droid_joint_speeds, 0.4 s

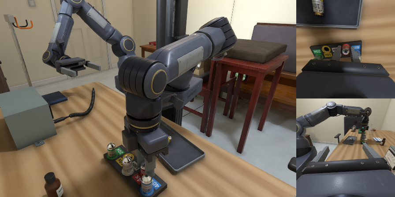R joints 12 37 4 105 65 76 36, 445 -44 150, -4 100 -7, 100 4 7, 110. L joints 30 57 44 51 124 -84 -19, 615 373 35, 0 0 -100, 40 92 0, 29. Torso joints 363. Camera 861 565 370, -72 -53 -45, -59 81 -1

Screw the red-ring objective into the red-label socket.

[0.00, 0.00, 0.00, 0.00, 0.00, 0.00, 0.00, 0.00, -0.11, -0.08, -0.35, 0.00, 0.29, 0.10, 2.14, 0.74, 0.000]
